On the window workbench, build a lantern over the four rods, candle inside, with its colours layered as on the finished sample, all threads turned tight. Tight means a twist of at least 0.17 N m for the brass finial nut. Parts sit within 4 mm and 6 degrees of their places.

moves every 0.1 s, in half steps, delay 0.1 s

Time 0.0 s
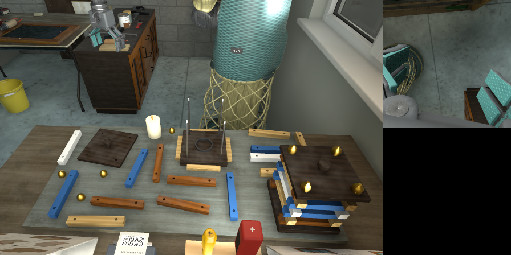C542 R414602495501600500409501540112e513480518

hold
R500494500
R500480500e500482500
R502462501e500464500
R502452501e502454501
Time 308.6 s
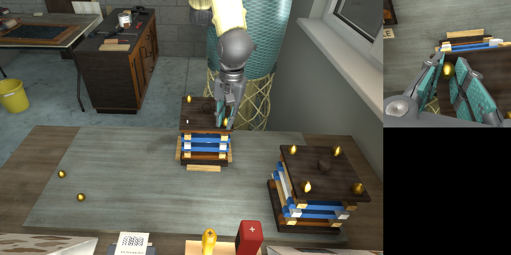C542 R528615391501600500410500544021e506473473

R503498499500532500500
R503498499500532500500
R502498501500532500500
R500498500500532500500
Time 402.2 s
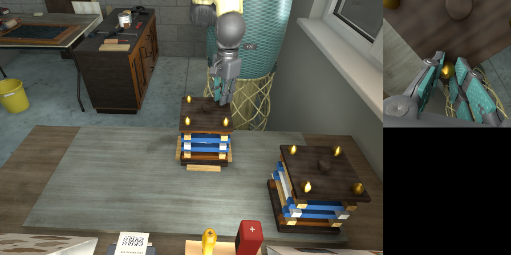C542 R529614421501600499443501582021e519460492

R498498499500474500510
R498498499502446501509
R498498499502422501500
R502500501499404502500
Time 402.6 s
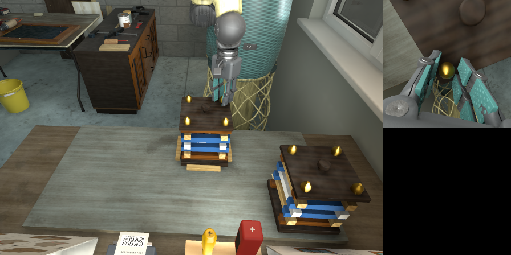C542 R529614421500600500423500564030e515460492

R502500501499398502500
R502500501500396500500e401520488
R500500500500396500500
R500500500500398500500
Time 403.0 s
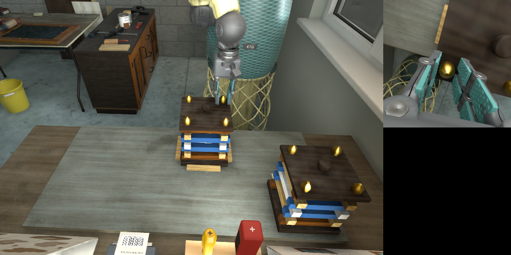C542 R529614421500600499400500493030e497463490

R502500501502398501500e404536484
R502500501502396501500
R500500500500396500500
R499502502500398500500
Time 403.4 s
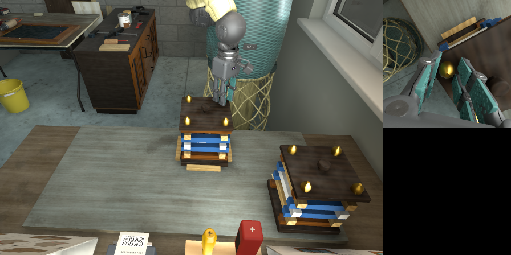C542 R529614421500600500435500424030e476471486

R501500503500398500500e416552483
R502500501500396500500
R500502500500396500500
R502502501500398500500e435556483
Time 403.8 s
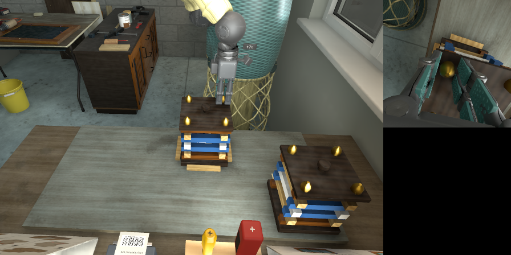C542 R529614421500600500507500400030e458481483

R502500501500398500500
R502500501500396500500
R502500501500396500500e452552486
R502500501500396500500
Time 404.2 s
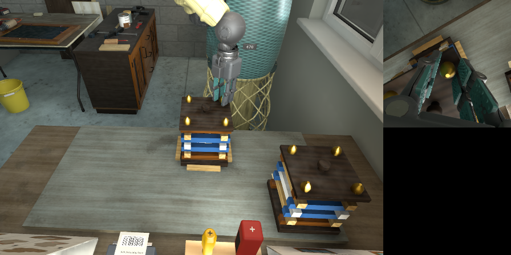C542 R529614421500600499568499427030e445493479

R500500500500396500500
R500500500500396500500e464548489
R503500499500398500500
R503500499500400500500
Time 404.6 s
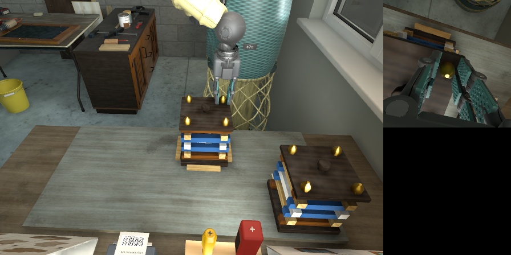C542 R529614421500600499600500505030e437503477

R502500501500416500500e476534492
R502500501500442500470
R500500500500490500500
R500500500500536500500
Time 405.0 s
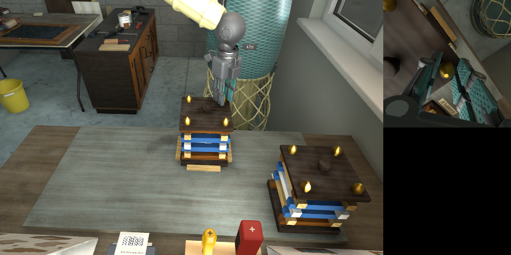C542 R529614421500600499584500555023e432510475

R502500501500574500500e516474505
R502500501500598500500
R502500501500608500500e530458509
R502500501500610500500
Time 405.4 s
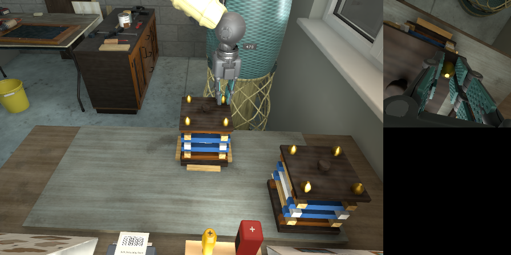C542 R529614421500600499600500500021e435505476

R502500501500610500500
R500500500500608500500e542450512
R500500500500608500500
R500500500500608500500
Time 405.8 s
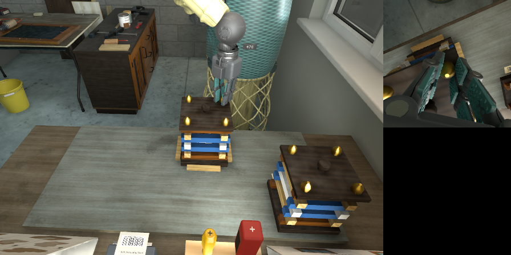C542 R529614421500600499568499427021e443495479

R500500500500608500500e557448515
R500500500500608500500
R500500500500608500500
R500500500502608501500e579444514
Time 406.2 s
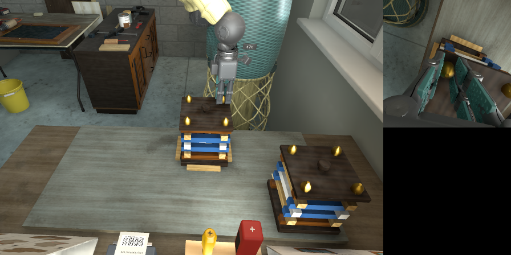C542 R529614421501600499494499400021e455483482

R500500500502608501500
R500500500502608501500
R500498500502608501500e594454516
R500498500500608500500
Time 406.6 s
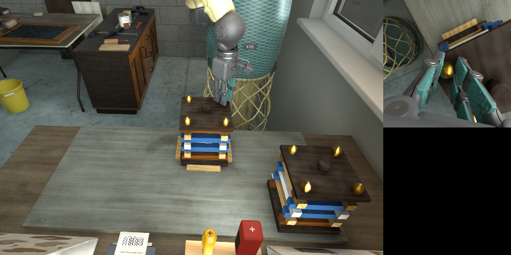C542 R529614421501600500423500436021e473472485

R500498500500608500500
R498498499502608501500e597468514
R498498499502608501500
R498498499501608503500e600478513
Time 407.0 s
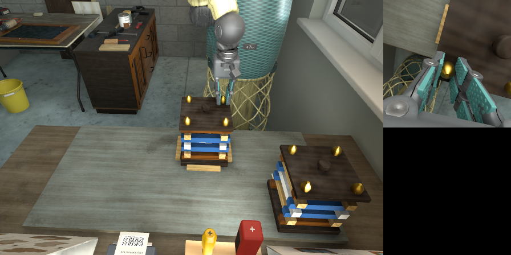C542 R529614421501600500401501512021e493464489

R498498499499608502500
R498498499499604502500
R498498499499586502500
R498498499499562502500
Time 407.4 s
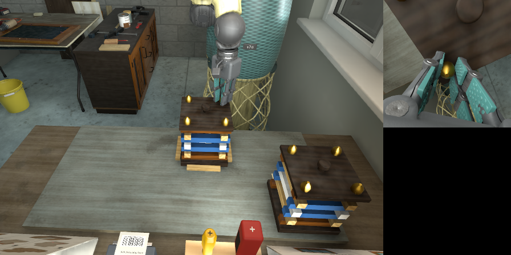C542 R529614421501600499438501579021e513461492

R498498499500534500500
hold
hold
R500500500500500500500
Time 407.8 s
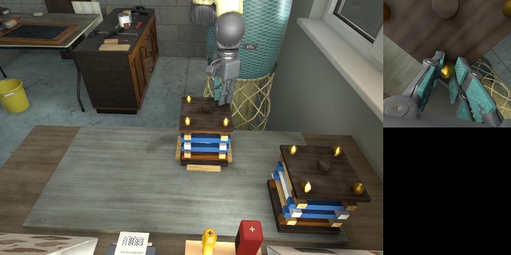C542 R529614421501600499457501590021e522460493

hold
hold
hold
R500500500500500500500
hold
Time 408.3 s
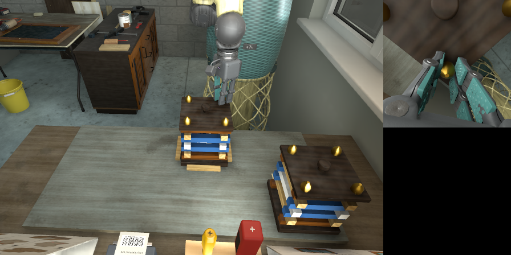C542 R529614421501600499458501591021e522460493

hold
hold
R500500500500494500510
R500498500502470501509
R498498499501446503500
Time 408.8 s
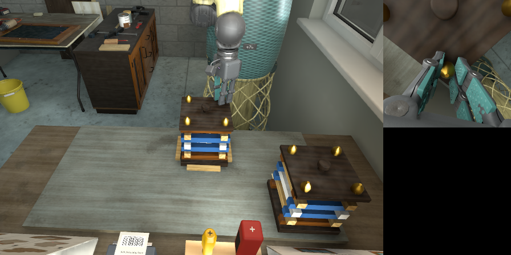C542 R529614421501600499458501591021e522460493

R500500500499422502500
R502500501500402500500
R502500501500394500500e399514488
R500500500500392500500
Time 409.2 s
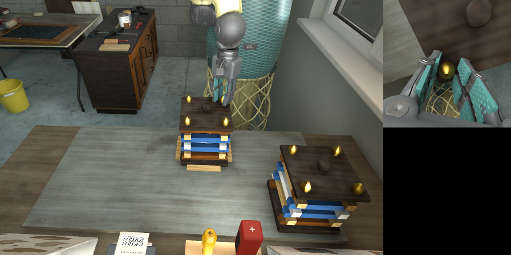C542 R529614421500600499416500555030e510461491

R500500500502392501500
R502500501502394501500
R503500499500394500500
R500500500500392500500e399540484
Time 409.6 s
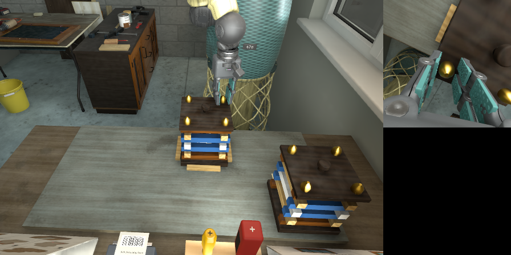C542 R529614421500600500403500477030e488466488

R500500500500392500500
R502502501500394500500
R502500501500392500500e412554482
R502500501500392500500
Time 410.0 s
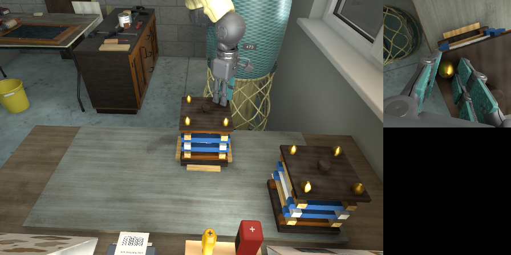C542 R529614421500600500450500414030e468475484

R500500500500392500500
R502502501500394500500e431558482
R502500501500394500500
R502500501500392500500
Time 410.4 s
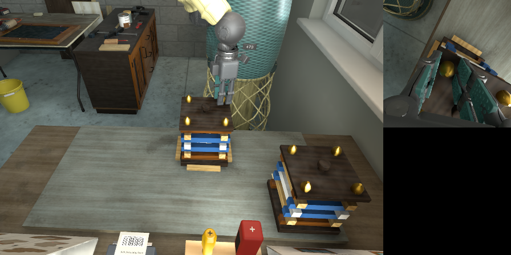C542 R529614421500600499528499404030e451487481

R502500501500392500500e449554487
R502502501500392500500
R500502500500392500500
R500500500500392500500e462548488
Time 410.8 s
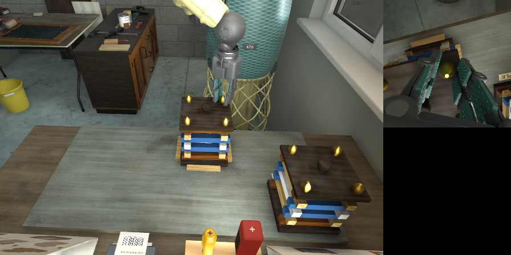C542 R529614421500600499589500454030e440499478

R502500501500392500500
R502500501500396500500e471544489
R502500501500414500500
R502500501500440500470
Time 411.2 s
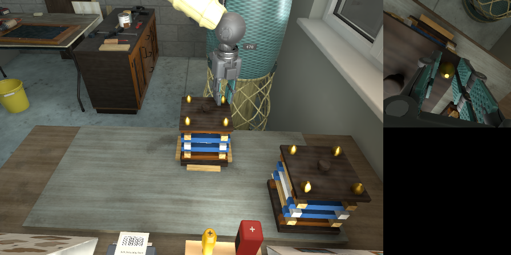C542 R529614421500600499595500532030e433508475

R503500499500488500500
R500500500500536500500e506490501
R502498501500572500500
R502498501500592500500
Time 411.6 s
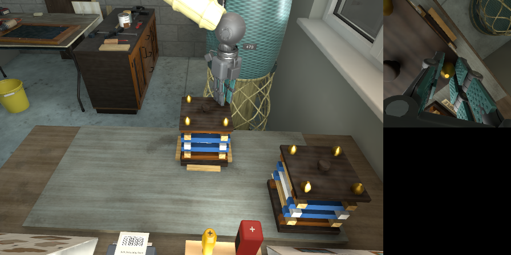C542 R529614421500600499590500544021e432510475

R502498501500600500500e527462510
R502498501500600500500
R502498501500600500500
R500498500500600500500e536456511
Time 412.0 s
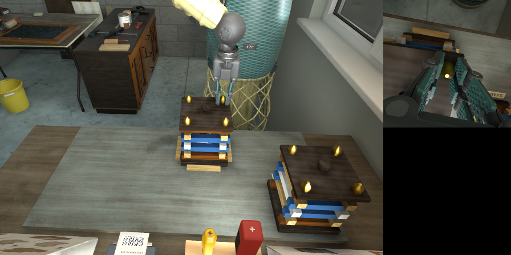C542 R529614421500600499597500474021e438501477

R500498500500600500500
R500498500500600500500
R500498500500600500500e548452514
R500498500500602500500
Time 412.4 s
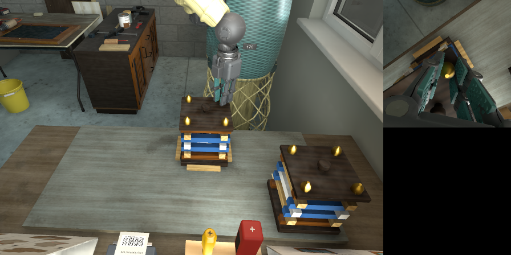C542 R529614421500600499553499415021e447491479

R500498500500602500500
R500498500500600500500e564450514
R500498500500600500500
R500498500500600500500
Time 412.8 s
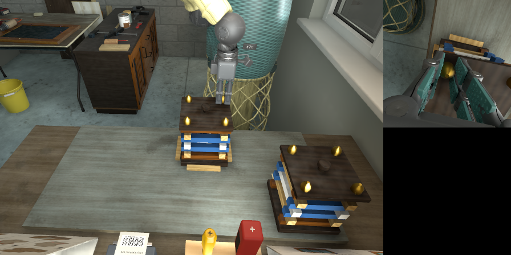C542 R529614421501600499490499401021e459481482

R500498500502600501500e582452516
R500498500502600501500
R500498500500600500500
R500498500499596502500e586464514
